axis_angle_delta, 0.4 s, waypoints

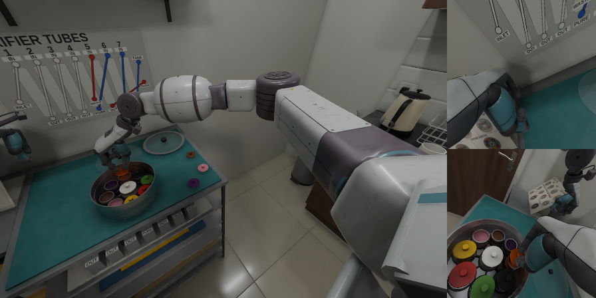R 812 -57 959, 0 1 -100, 36 93 1, 0, tips 21 43 153, 24 72 155, 9 56 78. L 1034 188 997, 0 -1 -100, -100 -7 0, 15, tips 24 -33 133, 26 -83 135, 8 -54 93. Base. Camera 198 -55 1418, 60 -50 -62, -64 -77 0

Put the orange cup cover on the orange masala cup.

right position: 0.0 -0.1 -0.7; rotation: 0.81 -0.57 -0.13 0.3; gripper: 0.0; thumb: 0.1 1.1 -0.4; index: 0.2 -1.1 -0.4; middle: 0.0 0.0 0.0
left position: 0.0 0.0 0.1; gripper: 1.5; thumb: 0.0 0.0 0.0; index: 0.0 0.0 0.0; middle: 0.0 0.0 0.0
base: 0.0 0.0 0.0
